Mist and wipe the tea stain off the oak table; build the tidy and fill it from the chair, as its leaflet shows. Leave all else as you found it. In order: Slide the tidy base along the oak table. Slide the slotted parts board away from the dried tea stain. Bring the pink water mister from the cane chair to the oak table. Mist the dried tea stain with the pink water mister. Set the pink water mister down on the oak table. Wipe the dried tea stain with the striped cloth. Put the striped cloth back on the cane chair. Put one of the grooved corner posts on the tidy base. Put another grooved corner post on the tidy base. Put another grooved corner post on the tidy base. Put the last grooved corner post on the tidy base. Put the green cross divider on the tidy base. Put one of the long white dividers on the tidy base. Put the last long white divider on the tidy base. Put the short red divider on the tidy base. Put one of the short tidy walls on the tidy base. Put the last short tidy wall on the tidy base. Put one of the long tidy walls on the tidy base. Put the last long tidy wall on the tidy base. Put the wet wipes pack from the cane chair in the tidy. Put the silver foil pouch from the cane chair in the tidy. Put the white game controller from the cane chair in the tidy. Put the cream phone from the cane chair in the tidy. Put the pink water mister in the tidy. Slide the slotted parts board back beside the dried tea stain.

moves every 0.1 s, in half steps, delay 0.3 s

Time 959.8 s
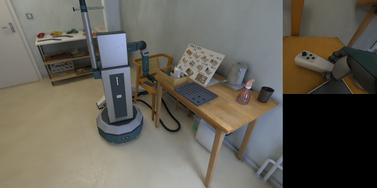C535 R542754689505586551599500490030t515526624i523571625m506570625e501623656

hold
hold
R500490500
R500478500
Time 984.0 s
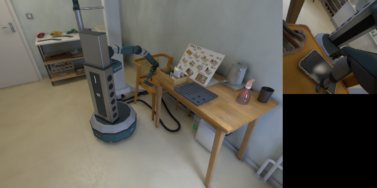C535 R520750685490599509428499430096t515490624i524604625m506604625e488640665

hold
R500500500500500500500
hold
hold
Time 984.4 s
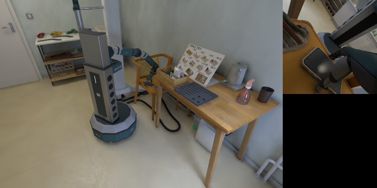C535 R520755685490599510428500430096t515490624i524604625m506604625e487645664

Rt500508501i500494501m500494500
Rt500514501i500486501m500488500
Rt500513500i500487500m500488500
Rt500501500i501500500m500499500
Rt500509501i500497501m500497500
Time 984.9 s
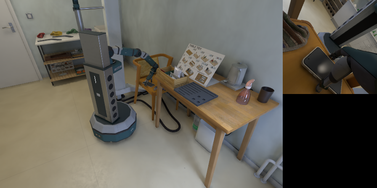C535 R520755685490599510428500430092t515494624i523600625m506601625e487645664

R500500500t501521501i500492501m500492500
Rt501528499i499486501m500487499
Rt501525499
Rt501526498i499485500m500486499
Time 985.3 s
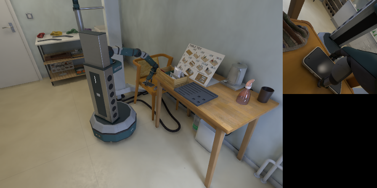C535 R520755685490599509428500430080t515500625i524596626m506595625e487645664

hold
hold
R500490500i499486501
R500478500
R500460500
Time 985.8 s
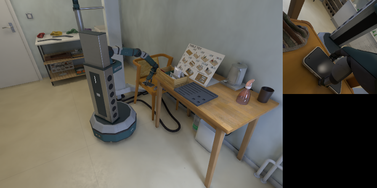C535 R520755685490599510428500430076t515503625i524594625m507593625e487645664

R500446502
R500438502
R500442500
R500462500
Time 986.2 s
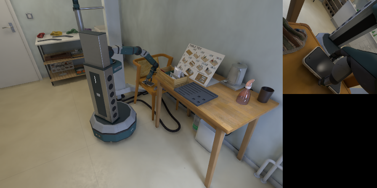C535 R520748685491599510428500430076t515503625i524594626m507593625e488636665

hold
hold
hold
R500456500
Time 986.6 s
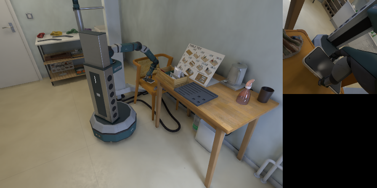C535 R520740685491599510428500430076t515503625i524594626m507593625e489628666

R500412500
R502388500
R500392498
R500392500
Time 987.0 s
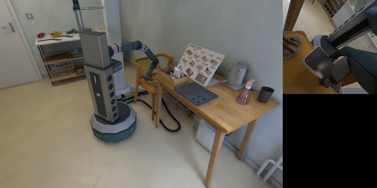C535 R521734685491599510428500430076t515503625i524594626m507593625e489625666

R500392500
R500392500
R500394500
R500392500
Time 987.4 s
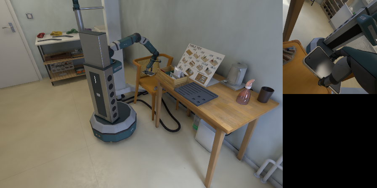C535 R520712685491599510428500430076t515503625i524594626m507593625e487605664

R500394500
R500394500
R502394500
R502392500
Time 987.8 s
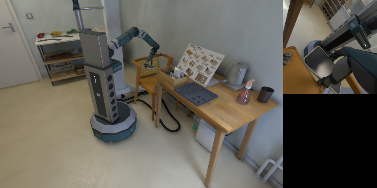C535 R520687685491599510428500430076t515503625i524594626m507593625e481586660

R500394500
R500394500
R500394500
R500394500
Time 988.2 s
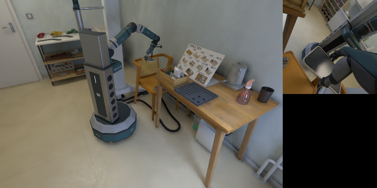C535 R521667685491599510428500430076t515503625i524594626m507593625e477578657

R500402500
R500438500
R500476500
hold
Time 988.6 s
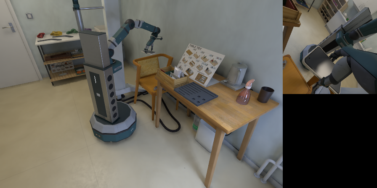C535 R520645685491599510428500430076t515503625i524594626m507593625e472571654

hold
hold
hold
R500500500
hold
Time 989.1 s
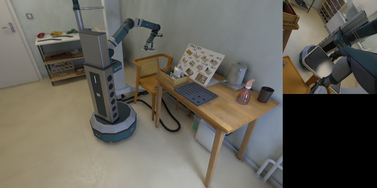C535 R520640685490599510428500430076t515503625i524594626m507593625e471569653

R500500500
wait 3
B500500498
B500500491
B500500480
B500500468
B500500458
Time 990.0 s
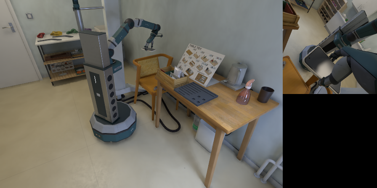C535 R521640685490599510428500430076t515503625i524594626m507593625e471569653

R502498496 B500500449
B500500441
B500500434
B500500428
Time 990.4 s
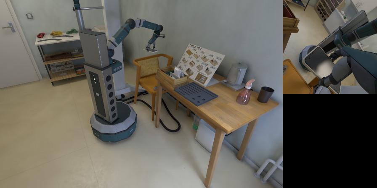C535 R528640673491599510422500438076t515503625i524594626m507593625e477569646

B500500423
R500500498 B500500419
B500500417
B500500417
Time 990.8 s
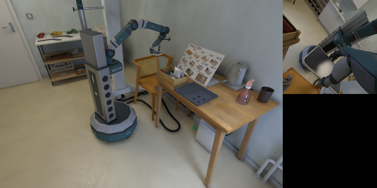C535 R538640652493599512412500452076t515503625i524594626m507593625e482569635

B500500417
B500500419
B500500423
B500500429
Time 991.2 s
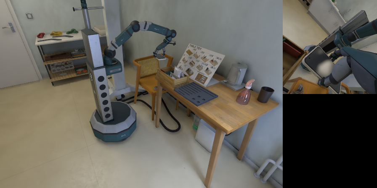C535 R546640617497599513403500477076t515503625i524594626m507593625e488569613

B500500436
R500498502 B500500443
B500500451
B500500461
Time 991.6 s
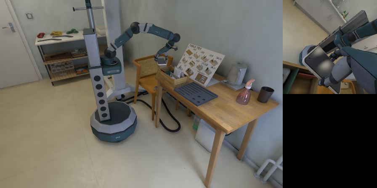C535 R546640590499599514400500496076t515503625i524594626m507593625e488569600

R500498502 B500500471
B500500482
R500498504 B499500491
B498500494
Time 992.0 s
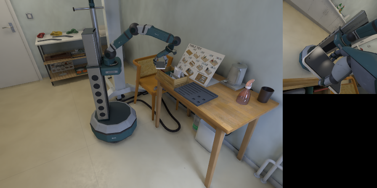C535 R542640570501599514401500511076t515503625i524594626m507593625e486569589

B495500487
R500498500 B491500476
R498498498 B487500465
B483500455
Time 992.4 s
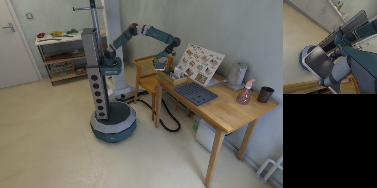C535 R540640566502599513401500514076t515503625i524594626m507593625e485569586

R498498496 B480501446
B477501438
B475501432
B473502426
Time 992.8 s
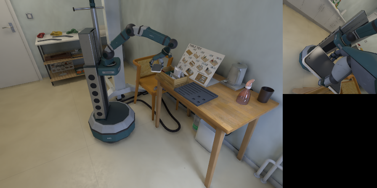C535 R531640554503599513403500523076t515503625i524594626m507593625e478569579

B471502420
B470502418
R498498500 B469502416
Rt502526499i500486501m499487499 B469503415
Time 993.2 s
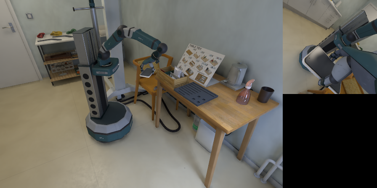C535 R509640532505599513409500542076t515503625i524594626m507593625e462569566

B469503415
B469503418
B470502423
B472502427
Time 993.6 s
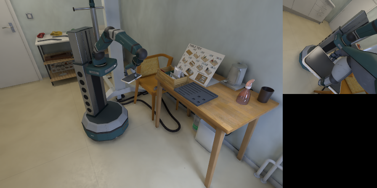C535 R475640510508599511422500562076t515503625i524594626m507593625e438569555

B475502432
B478502438
B481501448
R504498502 B483501457
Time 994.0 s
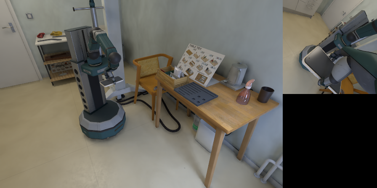C535 R435640497511599508440500580076t516502625i524594626m506593625e408569550

B487501466
B491501475
B495501486
R504500500
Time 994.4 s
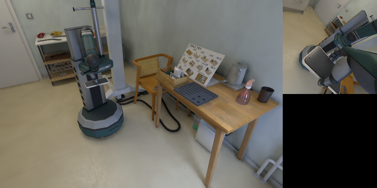C535 R414640495512599507451500587076t516502625i524594626m506593625e397569551

hold
hold
hold
hold
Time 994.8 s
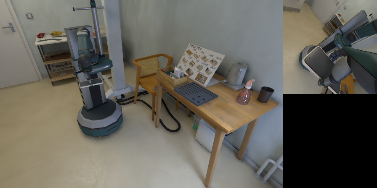C535 R406640495512599506455500590076t516502625i524594626m506593625e392569551

R542496506486482488500 B500500500
R584492511472464476500
R604486515464454472500
R602488513464454472500
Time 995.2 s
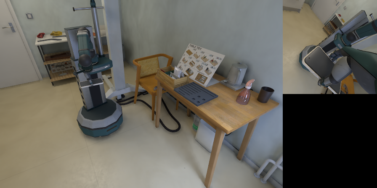C535 R409641495515599504452504587076t516502625i524594626m506593625e393568553

R600490513464452472500
R600490517464452472500
R598490521464452472500
R598490525466452474500
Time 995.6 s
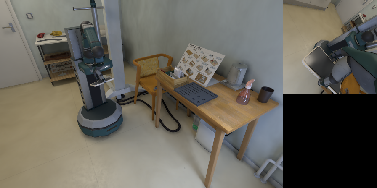C535 R429639497533594489432532566076t516502625i524594626m506593625e396560563

R598490529466452474500
R600492535464452474500
R598492539464452476500t500526498
R599492543464452476500
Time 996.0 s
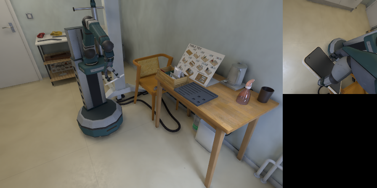C535 R452637501555582482424558529076t516503625i524594626m506593625e398553575

R597492547464454476500
R597492553464456476500
R595492559466456478500
R595494561466458478500
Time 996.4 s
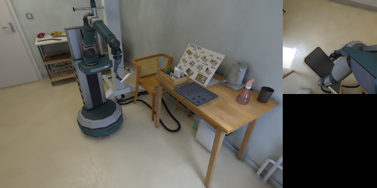C535 R473635509573566485432572487076t515503625i524594626m506593625e398549585

R591494565464458476500
R589494569464460476500
R585492573464462476500
R583494575466462476500
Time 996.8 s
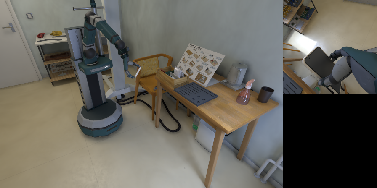C535 R495633523587549497457572446076t515503625i524594626m506593625e400547592

R581494579466464476500
R579494581466466476500
R575494585466466476500
R571494587466468474500
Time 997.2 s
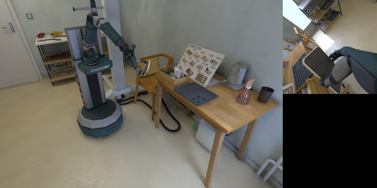C535 R510632537592537509483562423076t514503625i524594626m506593625e402548594

R569494591466470472500
R567494593468472472500t503526499i498486501
R565494593468474472500
R563494595468474472500
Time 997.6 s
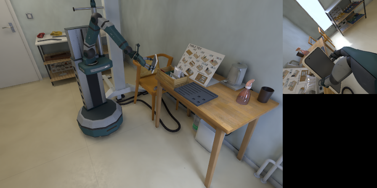C535 R527630557594524525515538409076t514503624i524594626m506593625e412551597

R563494595468476472500
R557494589472480472500
R537496558484488480500
R514500524
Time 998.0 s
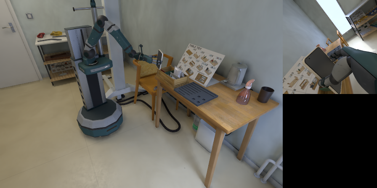C535 R539629574592515536534515407076t514502625i523594626m506593625e420555598

hold
R500498502500500500500
hold
R500502502
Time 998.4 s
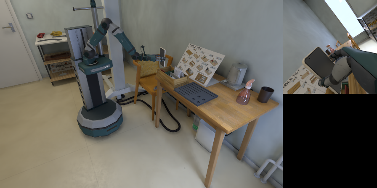C535 R545628584590509542542502409076t514502625i523593626m506593625e427561601

R500526508500498498500
R504552514502498496500
R504564518502498494500
R504560516502498496500
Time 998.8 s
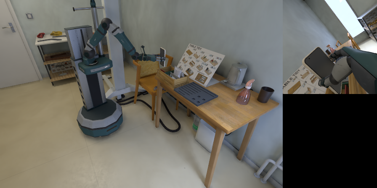C535 R545629584590509542542501409076t514502625i523593626m506593625e427561601

R502546510500498498500
R500534504
R498536500
R498544500
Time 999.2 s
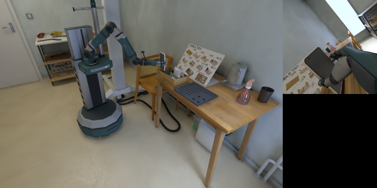C535 R546641588590507544544501410076t514502625i523593626m506593625e435568600

R500550500
R500548500
R498538500
R498526498
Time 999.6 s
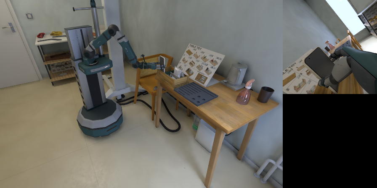C535 R546650588590506544544501410076t514502625i523593626m506593625e440573600

R498512498
hold
hold
R500500500t501514501i500493501m500494500
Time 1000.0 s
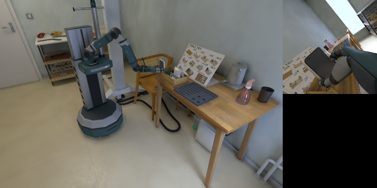C535 R546657588590506544544501410076t515502625i523593626m506593625e444579599

Rt500499500i500499500m500499500
Rt500498500i500502500m500502500
Rt500497500i500505500m500504500
Rt501491499i500510499m500511500
Rt501489498
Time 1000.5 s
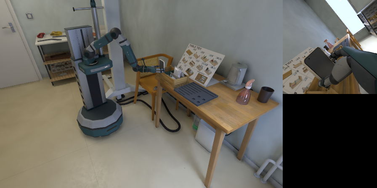C535 R546657588590506544544501410079t514500625i523594626m506593625e444579599

Rt501492499i500504499
Rt500497500
hold
hold
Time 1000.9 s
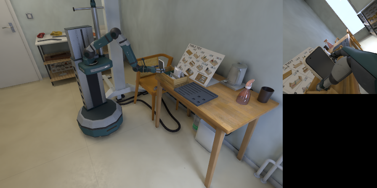C535 R546657588590506544544501410096t515491623i523604625m506604625e444579599

hold
hold
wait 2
R478498490500502500500t500514501i500486501m501488500
R456494479500506500500
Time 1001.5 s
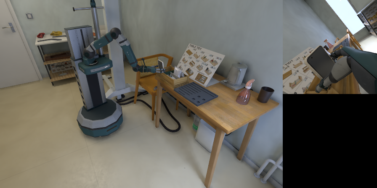C535 R546657588590506544544501410096t515489623i523604625m506605625e444579599

R440482471500508500500t500512500i500488500m500488500
R438474469500508500500t500510499i500491499m500488500
R434456469500508500500t500503500i500501500m500496500
R436446469500508498500t500509500i500496500m500495500
